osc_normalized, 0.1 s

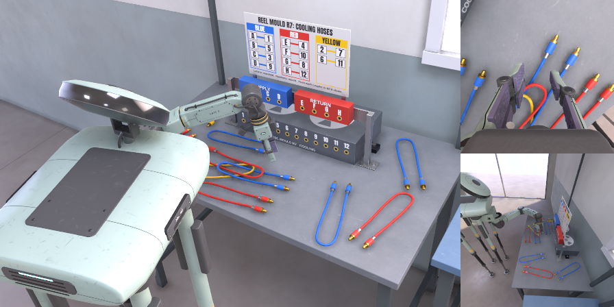R 707 -175 106, 7 -20 -98, -94 -35 0, 40. Base. Camera -675 -620 1210, 73 32 -60, 32 -94 -11

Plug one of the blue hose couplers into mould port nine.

[-0.025, -0.082, -0.032, -0.001, 0.001, -0.189, 0.43, 0.000, 0.000, 0.000]
